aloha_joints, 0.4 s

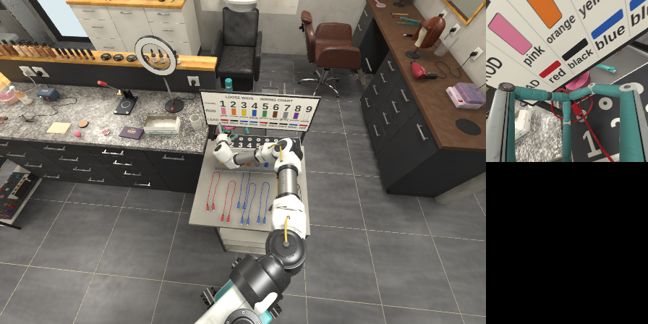R joints 79 54 -122 81 5 -59 -74, 758 -548 1048, 71 -58 -41, -51 -2 -86, 0, tips 0 0 167, 7 6 167, -7 4 166. Torso joints 532. Base. Head -42 57. Camera 28 -57 2043, 40 -35 -85, -66 -75 0
[1.382, 0.935, -2.137, 1.418, 0.084, -1.036, -1.300, 0.00, 0.000, 0.000, 0.167, 0.007, 0.006, 0.167, -0.007, 0.004, 0.166, 0.532, 0.000, 0.000, 0.000, -0.725, 1.003]

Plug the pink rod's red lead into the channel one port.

[1.365, 0.925, -2.136, 1.394, 0.077, -1.025, -1.286, 0.00, 0.000, 0.007, 0.163, 0.001, 0.000, 0.163, -0.001, 0.001, 0.163, 0.532, 0.000, 0.000, 0.000, -0.723, 1.003]
